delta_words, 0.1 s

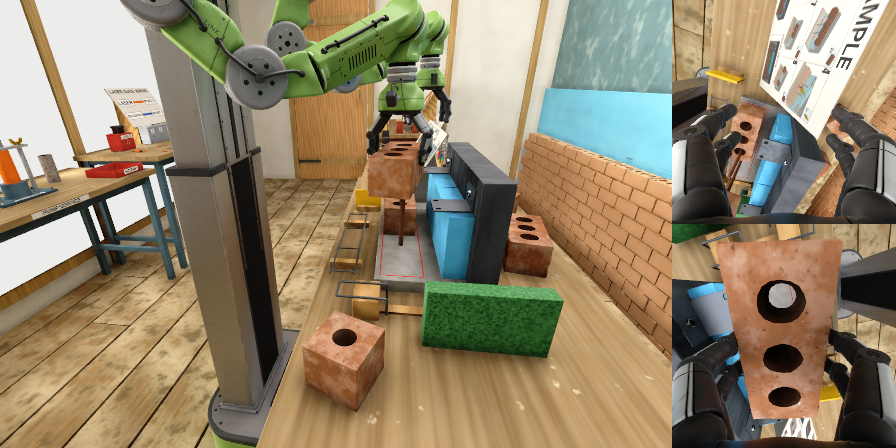R 134 153 715, 0 100 0, -93 1 37, 84, tips 18 -51 147, 18 49 147, -18 49 147, -18 -51 147. L 288 118 1100, 0 100 0, 99 0 13, 106, tips 18 61 146, 18 -61 147, -18 -61 147, -18 61 147. Base. Camera 1167, -1 40 92, 100 3 0

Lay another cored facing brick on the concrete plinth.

R down 23 tipaway 0 close 15t500518499i500466495m500467495r500535495 L left 1 up 1 open 1i500500500m500500500r500500500 B500500500
